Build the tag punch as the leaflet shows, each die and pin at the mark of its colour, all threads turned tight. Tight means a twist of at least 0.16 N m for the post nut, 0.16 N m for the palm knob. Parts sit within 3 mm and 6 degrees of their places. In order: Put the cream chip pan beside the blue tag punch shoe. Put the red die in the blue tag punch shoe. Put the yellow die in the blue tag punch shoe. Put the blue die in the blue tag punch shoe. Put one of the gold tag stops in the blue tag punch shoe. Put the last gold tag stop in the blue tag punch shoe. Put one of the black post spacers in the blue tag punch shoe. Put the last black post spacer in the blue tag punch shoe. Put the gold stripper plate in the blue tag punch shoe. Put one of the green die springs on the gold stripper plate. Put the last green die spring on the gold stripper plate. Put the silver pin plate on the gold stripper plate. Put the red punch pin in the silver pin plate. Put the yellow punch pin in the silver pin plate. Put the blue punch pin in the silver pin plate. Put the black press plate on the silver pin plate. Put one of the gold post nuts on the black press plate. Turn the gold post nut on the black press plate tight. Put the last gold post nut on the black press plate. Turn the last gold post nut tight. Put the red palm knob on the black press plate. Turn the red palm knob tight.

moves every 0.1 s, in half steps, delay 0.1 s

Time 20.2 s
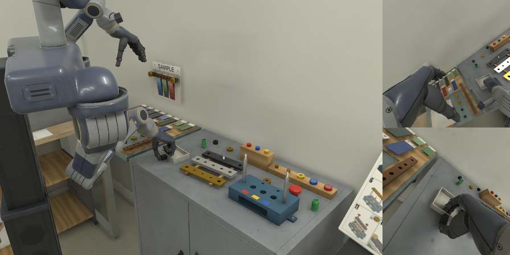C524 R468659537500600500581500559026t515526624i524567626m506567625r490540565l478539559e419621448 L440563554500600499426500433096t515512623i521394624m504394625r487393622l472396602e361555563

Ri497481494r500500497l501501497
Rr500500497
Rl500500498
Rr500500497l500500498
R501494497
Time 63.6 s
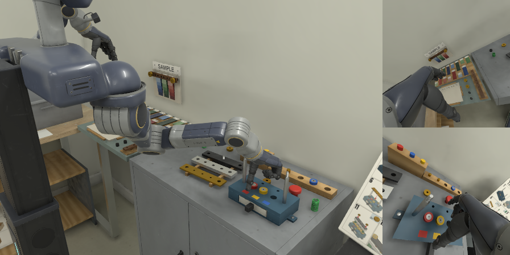C524 R554643461502600499589498546071t515488623i515605623m506544575r490540566l479539560e465612477 L412563560500600499445500416096t515512623i521394624m504394625r487393622l472396602e337560553

Re509446534
Re510442531
Re513438529
Re513442525
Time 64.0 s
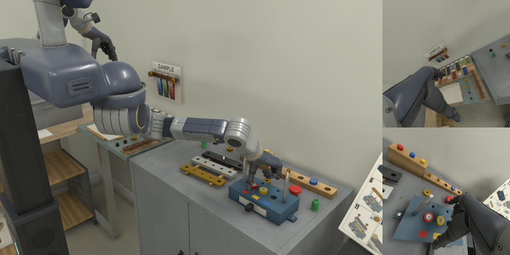C524 R554643461502600499589498546072t515488623i515606623m506544574r490540566l479539560e467601484 L412564560500600499445500416096t515512623i521394624m504394625r487393622l472396602e337560553

hold
hold
hold
hold
R516494505496494497500t500512501i500493502
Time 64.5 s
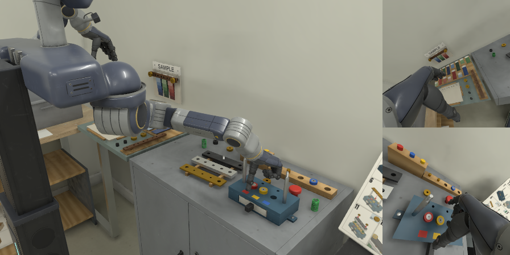C524 R554643461502600499589498546072t515488623i515606624m506544574r490540566l479539560e468594488 L412563560500600499445500416096t515512623i521394624m504394625r487393622l472396602e337560553

R534488514491488496500t500516502i500488502e520494499
R551492520487484493500t500515501i500485502e528496494
R567498528485480490500t500511500i500488500e533506489
R576504532483476489500t500510500i500490500e537512485
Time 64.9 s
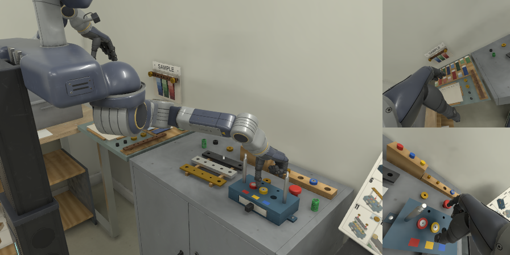C524 R561641464506600493585499553052t515502625i515594626m506544574r490540566l479539560e472593487 L412563560500600499445500416096t515512623i521394624m504394625r487393622l472396602e337560553

R579506533482474487500t500513500i500490500e540514481
R580508535483474484500t500512500i500489500e542512480
R580508535483476482500i500489500e542510480
R579510533483476482500t500502499i500497499l500500499e544510477
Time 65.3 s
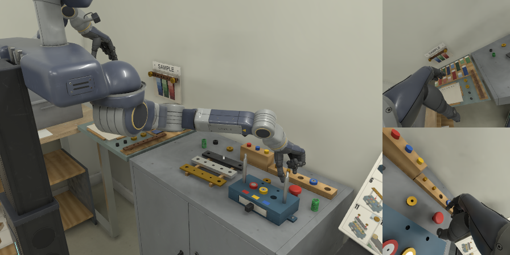C524 R579643471517597482573500569032t515516625i515581626m506544574r490540566l479539560e481596483 L412564560500600499445500416096t515512623i521394624m504394625r487393622l472396602e337560553

R576512532486474482500t500499500i500497500e547508473
R567514528489476483500t500500499i500496500e542506473
R555514523492482484500t501507499i501490499m500500498r500500498l500500499
R537514514494488489500t500502500i500498500m499500500r499500500l500500501
